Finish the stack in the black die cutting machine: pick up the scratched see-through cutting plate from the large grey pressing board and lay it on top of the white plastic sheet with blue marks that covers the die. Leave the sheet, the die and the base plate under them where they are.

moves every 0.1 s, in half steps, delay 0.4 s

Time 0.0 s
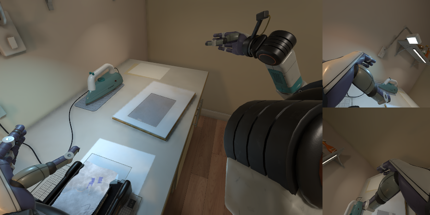C539 R546545408412519543545505589093t515490622i521603619m504605623r487605619l472601598e635591375 L439566303516515598593532480093t515510622i521397619m504395623r487394619l472398598e522607228

hold
R498504500500498498500
R496512501501494496500
R491528502502486492500
R487542503503480488500
R483552502501474486500e548500489
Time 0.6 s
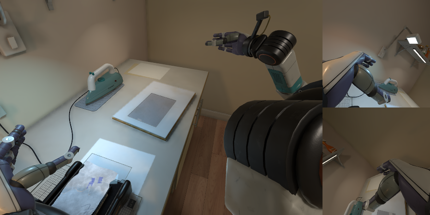C539 R546545408412519543545505589093t515490622i521603619m504605623r487605619l472601598e635591375 L439566303516515598593532480093t515510622i521397619m504395623r487394619l472398598e522607228

R479558503502472484500e551494492
R477562503504470484500e547490493
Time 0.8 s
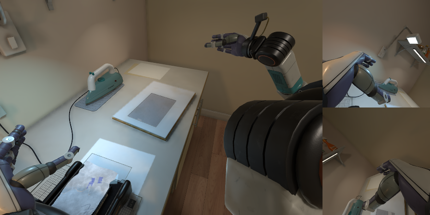C539 R545547408411520540542504591093t515490622i521603619m504605623r487605619l472601598e636592375 L439566303516515598593532480093t515510622i521397619m504395623r487394619l472398598e522607228

R477562503504470482500e540488495
R477562503502470482500e533484500
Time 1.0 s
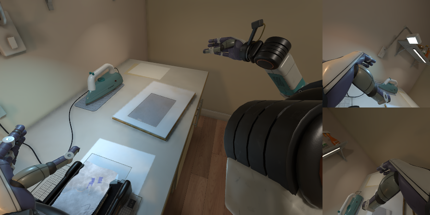C539 R543553408409525532534501594093t515490622i521603619m504605623r487605619l472602598e641592373 L439566303516515598593532480093t515510622i521397619m504395623r487394619l472398598e522607228

R476560505502470482500e525480506
R476562505504470482500e520478511
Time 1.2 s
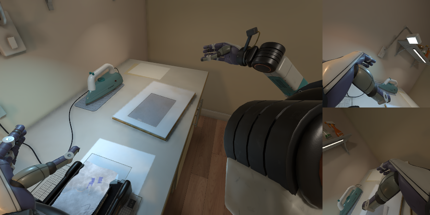C539 R541560409407530522523498597093t515490622i521603619m504605623r487605619l472602598e646592372 L439566303516515598593532480093t515510622i521397619m504395623r487394619l472398598e522607228

R475562502504468482500
R475562502502470482500
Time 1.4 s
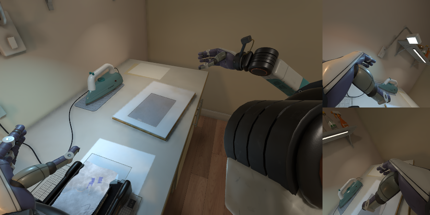C539 R538567409408536512511496599093t515490622i521603619m504605623r487605619l472602598e651591372 L439566303516515598593532480093t515510622i521397619m504395623r487394619l472398598e522607228

R477560503502470482500 L500498498
R477554503504472484500
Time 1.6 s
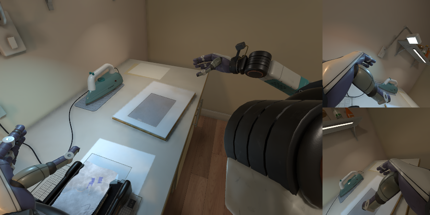C539 R535574409410543502499494600093t515490622i521603619m504605623r487605619l472602598e653588372 L439566303516515598593532480093t515510622i521397619m504395623r487394619l472398598e522607229

R481546504503476486500
R485536501502482490500
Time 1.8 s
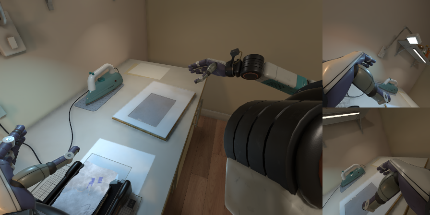C539 R532582409413549491487493599093t515490622i521603619m504605623r487605619l472602598e655586374 L439566303516515598593532480093t515510622i521397619m504395623r487394619l472398598e522607228

R491522502501490494500
R496512501501494496500
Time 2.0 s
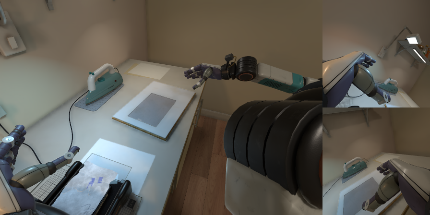C539 R530589409418554482475494597093t515490622i521603619m504605623r487605619l472602598e654583376 L439566303516515598593532480093t515510622i521397619m504395623r487394619l472398598e522607228

R498502500500498498500
hold
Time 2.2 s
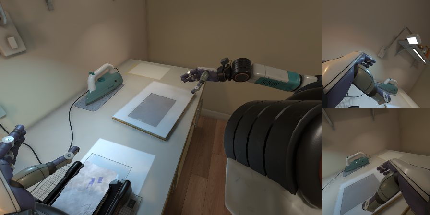C539 R528594409422558476466494594093t515490622i521603619m504605623r487605619l472602598e653580378 L439566303516515598593532480093t515510622i521397619m504395623r487394619l472398598e522607228

hold
R498500500
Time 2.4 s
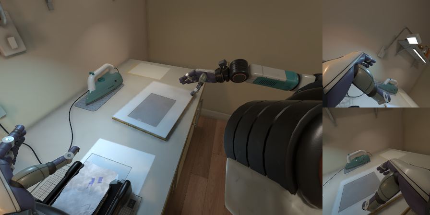C539 R527596409424560474463494593093t515490622i521603619m504605623r487605619l472602598e652579379 L439566303516515598593532480093t515510622i521397619m504395623r487394619l472398598e522607228

R486504497
R470510495e472506506
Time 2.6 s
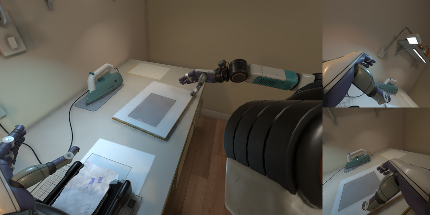C539 R527596409425560473463494593093t515490622i521603619m504605623r487605619l472602598e652579380 L439566303516515598593532480093t515510622i521397619m504395623r487394619l472398598e522607228

R444518493
R422524492
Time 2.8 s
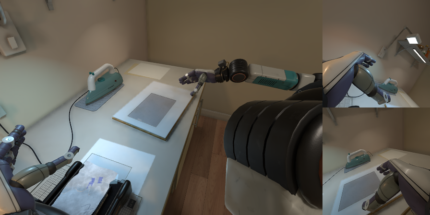C539 R527596409425560473463494593093t515490622i521603619m504605623r487605619l472602598e652579380 L439566303516515598593532480093t515510622i521397619m504395623r487394619l472398598e522607228

R408530488
R402530489
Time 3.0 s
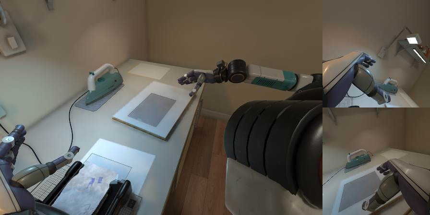C539 R525597408425560473463495593093t515490622i521603619m504605623r487605619l472602598e651579380 L439566303516515598593532480093t515510622i521397619m504395623r487394619l472398598e522607228

R400530488e401516493
R400530488
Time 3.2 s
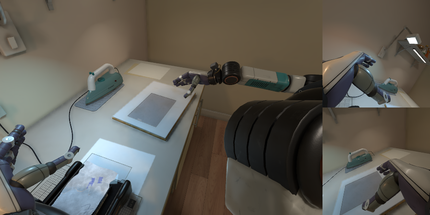C539 R517599408425560473463494593093t515490622i521603619m504605623r487605619l472602598e645581380 L439566303516515598593532480093t515510622i521397619m504395623r487394619l472398598e522607228

R401530491
R402532489
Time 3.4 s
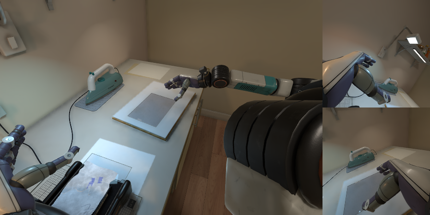C539 R507603407425560473463495593093t515490622i521603619m504605623r487605619l472602598e635584380 L439566303516515598593532480093t515510622i521397619m504395623r487394619l472398598e522607228

R406528490
R414528490e409488476
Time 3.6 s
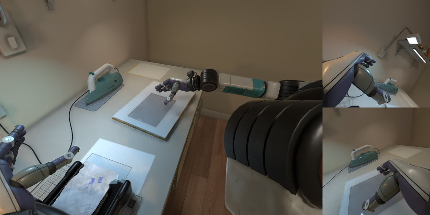C539 R495606405425560473463495593093t515490622i521603619m504605623r487605619l472602598e624586380 L439566303516515598593532480093t515510622i521397619m504395623r487394619l472398598e522607228

R432530492e428476485
R451530497e445476491
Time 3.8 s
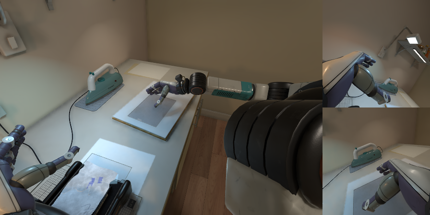C539 R484610404425560473463495593093t515490622i521603619m504605623r487605619l472602598e613587378 L439566303516515598593532480093t515510622i521397619m504395623r487394619l472398598e522607228

R471528499e463484493
R486524499e479494493
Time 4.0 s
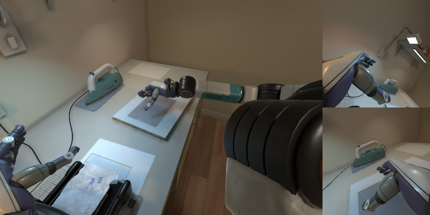C539 R474613403425560473462495593093t515490622i521603619m504605623r487605619l472602598e602588374 L439566303516515598593532480093t515510622i521397619m504395623r487394619l472398598e522607228

R499516498e495500497
R510512494e510504502
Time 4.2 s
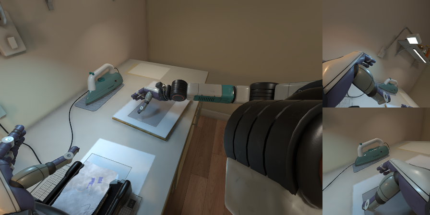C539 R467617402425560473463495593093t515490622i521603619m504605623r487605619l472602598e593585373 L439566303516515598593532480093t515510622i521397619m504395623r487394619l472398598e522607228

R525508490e528508511
R537506484e544510515
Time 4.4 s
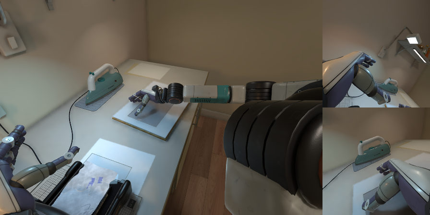C539 R464620402425560473463495593093t515490622i521603619m504605623r487605619l472602598e589583372 L439566303516515598593532480093t515510622i521397619m504395623r487394619l472398598e522607228

R537504482
R530504485r498497501l498499501
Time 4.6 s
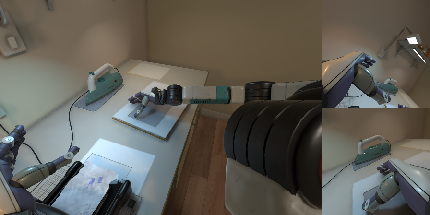C539 R464622402424560473463494593093t515490622i521603619m504605623r488606619l472602598e588583372 L439566303516515598593532480093t515510622i521397619m504395623r487394619l472398598e522607228

R518504492l497499501 L500500500
Rr497496502l497498501
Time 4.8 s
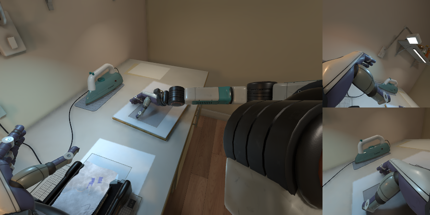C539 R467622400424560474463494592093t515490622i521603619m504605623r489608619l473602598e591583373 L439566303516515598593532480093t515510622i521397619m504395623r487394619l472398598e522607228

R504504499
Rr497495502l497498501
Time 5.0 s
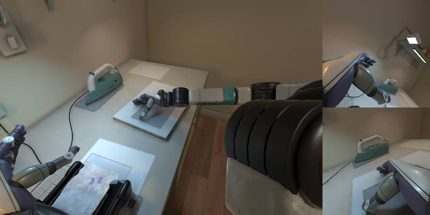C539 R470622398424560474462493592093t515490622i521603619m504605623r489608618l473603598e595585374 L439566303516515598593532480093t515510622i521397619m504395623r487394619l472398598e522607228

R504504499l496500500
Rr497496501l496501500
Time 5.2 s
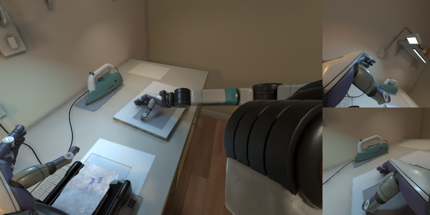C539 R472622398424560474462493592093t515490622i521603619m504605623r489608618l473603598e597586374 L439566303516515598593532480093t515510622i521397619m504395623r487394619l472398598e522607229

hold
Rl497500500
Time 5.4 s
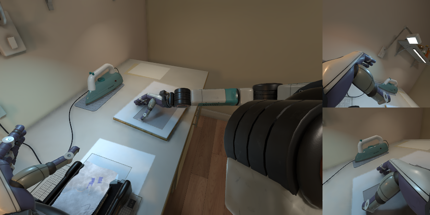C539 R472622398424560474462493592093t515490622i521603619m504605623r488607619l473602598e598586374 L439566303516515598593532480093t515510622i521397619m504395623r487394619l472398598e522607229

R506506499r498495502l498497502
R516504494l498496502
R530502487
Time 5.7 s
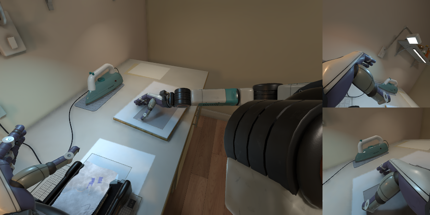C539 R472622398424560474462493592093t515490622i521603619m504605623r488607619l472602598e598586374 L439566303516515598593532480093t515510622i521397619m504395623r487394619l472398598e522607229

R544502478l498496502
R552504473l498499501
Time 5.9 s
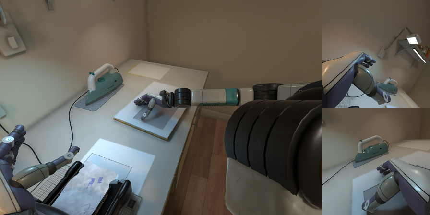C539 R472622398424560474462493592093t515490622i521603619m504605623r487607619l471603598e598586374 L439566303516515598593532480093t515510622i521397619m504395623r487394619l472398598e522607229

R552504473
R547504474l498498500e549512503
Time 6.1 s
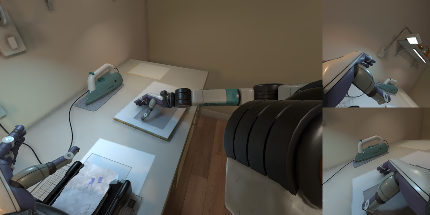C539 R473622397424560474462493592093t515490622i521603619m504605623r488606619l472602598e599587374 L439566303516515598593532480093t515510622i521397619m504395623r487394619l472398598e522607229

R538504480l498498501e538506503
R526504488l498497501e525508498
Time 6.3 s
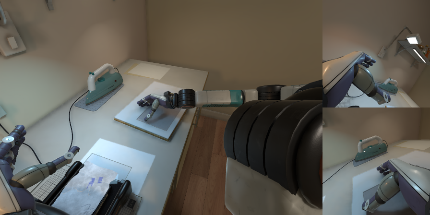C539 R477621395424560474462493592093t515490622i521603619m504605623r487605620l472600599e604589374 L439566303516515598593532480093t515510622i521397619m504395623r487394619l472398598e522607229

R514504493l498498501
hold
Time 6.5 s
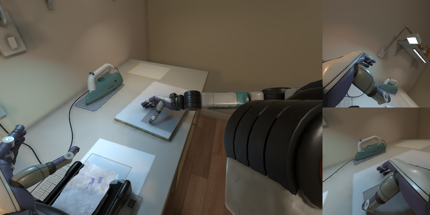C539 R483622392424560474462493592093t515490622i521603619m504605623r487605620l471601599e610591374 L439566303516515598593532480093t515510622i521397619m504395623r487394619l472398598e522607229

R504504499r498497500l499497501
Rl499496502
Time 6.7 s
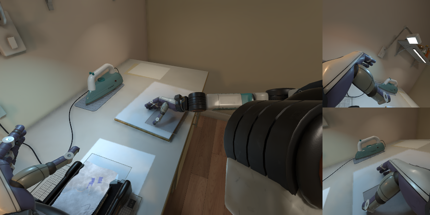C539 R487621390424560474462493592093t515490622i521603619m504605623r487605620l471600599e614592375 L439566303516515598593532480093t515510622i521397619m504395623r487394619l472398598e522607228

Rr498498500
Rl499495503
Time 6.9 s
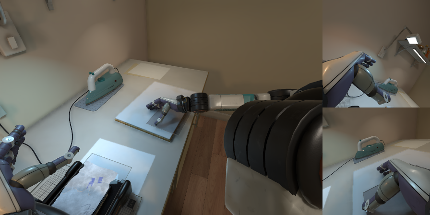C539 R488621389424560474462493592093t515490622i521603619m504605623r487605620l472600599e615593374 L439566303516515598593532480093t515510622i521397619m504395623r487394619l472398598e522607228

Rl499495503
Rr499499501l499493503
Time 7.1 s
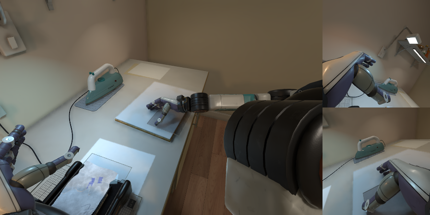C539 R488621389424560474462493592093t515490622i521603619m504605623r487605620l472600599e616593374 L439566303516515598593532480093t515510622i521397619m504395623r487394619l472398598e522607228

Rl499493503
Rt500502500i500499500m500499500r499497500l499498501
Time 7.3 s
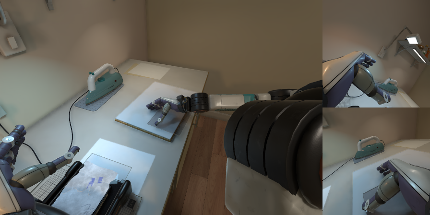C539 R488621389424560474463493592093t515490622i521603619m504605623r487604619l472599599e616593374 L439566303516515598593532480093t515510622i521397619m504395623r487394619l472398598e522607228

R510504494t500505500i500496501m500495500r500495500l499501500
R516500492494502499500t500508500i500493502m500492500r500492499l499499501
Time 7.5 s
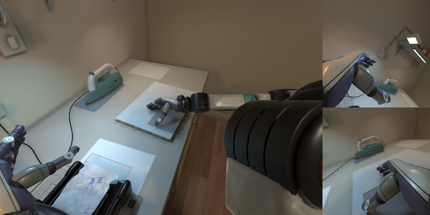C539 R488621389424560474463493593093t515490622i521603619m504605623r487604619l472598600e616593374 L439566303516515598593532480093t515510622i521397619m504395623r487394619l472398598e522607228

R516486494489506495500t500510500i500491503m500490500r500489500l499496502
R510470494483510494500t500511500m500489500r499488500l499493503
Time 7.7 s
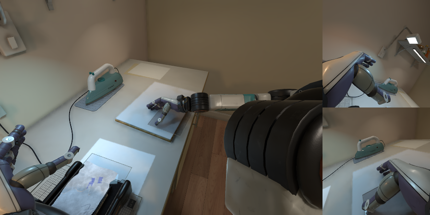C539 R488621389424560474463493593093t515490622i521603619m504605623r487603620l473596601e616593374 L439566303516515598593532480093t515510622i521397619m504395623r487394619l472398598e522607228

R510460500479516493500t500511500i500494501m500489500r500489500l499492503
R518462504476520490500t500511500i500493501m500489500r500490500l500492503
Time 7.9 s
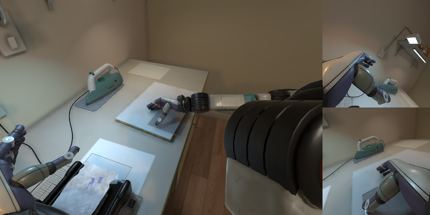C539 R489621389424560474463493593093t515492622i521602619m504603623r488602619l473597601e616593374 L439566303516515598593532480093t515510622i521397619m504395623r487394619l472398598e522607228

R531476509474520490500t500509500i500492501m500489500r500490500l500493502e509482514
R539488518472520489500t500507500i500490501m500489500r500489500l500493502
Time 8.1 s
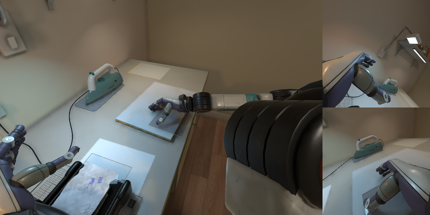C539 R491620388425560473465497593084t515498622i521596621m504597623r488595619l473596601e618592375 L439566303516515598593532480093t515510622i521397619m504395623r487394619l472398598e522607228

R546498521472520489500t500505500i500490500m500489500r500489500l500492502
R546502521473518492500t500505500i500489500m500489500r500489500l500493502
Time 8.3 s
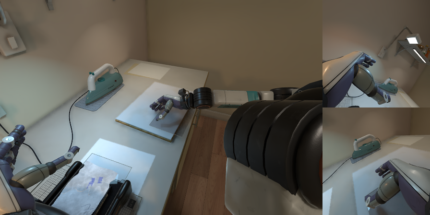C539 R492616388425560473470505595071t515505622i521592622m504590623r487588619l472591604e617591376 L439566303516515598593532480093t515510622i521397619m504395623r487394619l472398598e522607228

R548502522473518492500t500506500i500491500m500489500r500495500l500492501
R548500522472520489500t500507500i500491500m500495500r500495500l500491501
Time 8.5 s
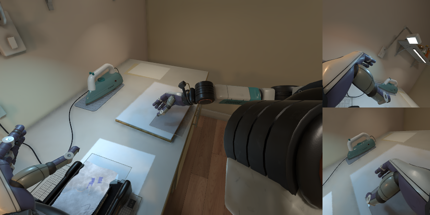C539 R495613389425560473478516596059t515511622i521587623m504583623r488582619l472586605e618589377 L439566303516515598593532480093t515510622i521397619m504395623r487394619l472398598e522607228

R548502524472520489500t500507500i500494500m500496500r500496500l500493500e522488509
R546502521474520490500t500508500i500493500l500494500e522486509
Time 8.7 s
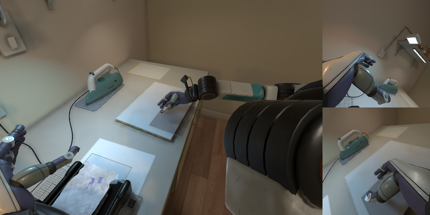C539 R500613391425560472487528595048t515515622i521581623m504576623r488575619l472581606e621588378 L439566303516515598593532480093t515510622i521397619m504395623r487394619l472398598e522607228

R548502522474520490500t500505500l500496500
R548502522474520490500t500505500
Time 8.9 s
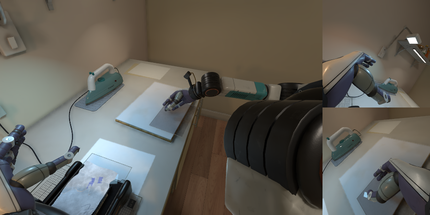C539 R505613394425560471495538592038t515518622i521574623m504569623r488569619l472576607e624588378 L439566303516515598593532480093t515510622i521397619m504395623r487394619l472398598e522607228

R548504524474520490500t500503499i500497500m500499500
R546504521472520489500t500503500i500499500
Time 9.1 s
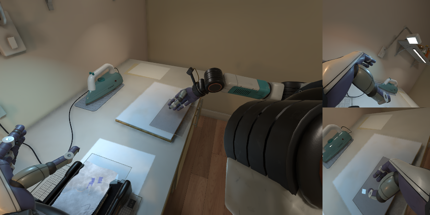C539 R511613396425559470504548588031t515523622i521569623m504566623r488567619l472571608e627587379 L439566303516515598593532480093t515510622i521397619m504395623r487394619l472398598e522607228

R548502522472520489500
R548500524474518490500i500501500
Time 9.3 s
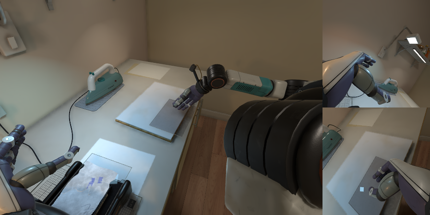C539 R516614398425559470512557581024t515527622i521566623m504565623r488565619l472568608e629586380 L439566303516515598593532480093t515510622i521397619m504395623r487394619l472398598e522607228

R548502522474518490500
R546502521474520490500m500501500e517486506
